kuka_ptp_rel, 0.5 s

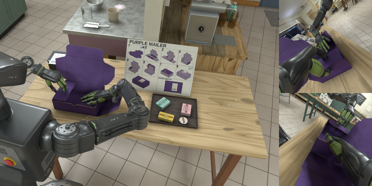R joints 73 41 -90 74 132 -65 -76, 468 -128 5, -17 18 -97, -7 98 20, 29, tips 58 103 74, 26 141 101, 4 153 102, -18 145 97, -40 123 85. L joints 65 50 -70 100 112 -53 -50, 457 93 86, 3 -28 -96, -10 95 -28, 36, tips 15 -20 125, 24 -71 125, 7 -71 124, -10 -40 66, -22 -40 59. Torso joints 365. Base. Camera -376 -567 1051, 70 17 -70, 28 -96 5

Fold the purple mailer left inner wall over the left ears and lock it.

R: PTP_REL {A1 0.12, A2 -0.14, A3 0.02, A4 -0.24, A5 0.07, A6 -0.21, A7 0.05}
R: GRIP(28.6)
R: SET_thumb({thumb_x -4.4, thumb_y 1.6, thumb_z -0.2})
L: PTP_REL {A1 10.65, A2 -7.29, A3 -9.80, A4 -1.30, A5 -12.94, A6 -9.90, A7 15.65}
L: GRIP(3.2)
L: SET_thumb({thumb_x 4.9, thumb_y -41.7, thumb_z -17.1})
L: SET_index({index_x -2.2, index_y 20.7, index_z -6.3})
L: SET_middle({middle_x -1.0, middle_y 19.8, middle_z -7.9})
L: SET_ring({ring_x 0.1, ring_y 0.4, ring_z -4.2})
L: SET_little({little_x 1.4, little_y 0.1, little_z -3.7})
SET_torso({t1 -1.5})
